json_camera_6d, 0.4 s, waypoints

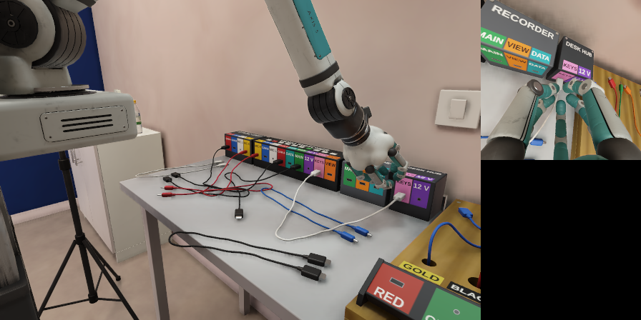R 341 34 670, 67 57 47, 18 49 -85, 20, tips 0 -18 147, 18 -6 147, 10 14 147, -11 15 147, -18 -6 147. Base. Camera 350, -3 -96 -29
{"arm": {"position": [0.341, 0.034, 0.670], "rotation": [0.717, -0.659, -0.227, 0.182, 0.492, -0.851], "gripper": 0.020, "thumb": [0.000, -0.018, 0.147], "index": [0.018, -0.006, 0.147], "middle": [0.010, 0.014, 0.147], "ring": [-0.011, 0.015, 0.147], "little": [-0.018, -0.006, 0.147]}, "base": [0.000, 0.000, 0.000]}

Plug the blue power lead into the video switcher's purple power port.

{"arm": {"position": [0.315, 0.036, 0.665], "rotation": [0.681, -0.608, -0.408, -0.076, 0.496, -0.865], "gripper": 0.013, "thumb": [0.000, -0.014, 0.147], "index": [0.014, -0.004, 0.147], "middle": [0.009, 0.012, 0.147], "ring": [-0.009, 0.012, 0.147], "little": [-0.014, -0.004, 0.147]}, "base": [0.000, 0.000, 0.000]}
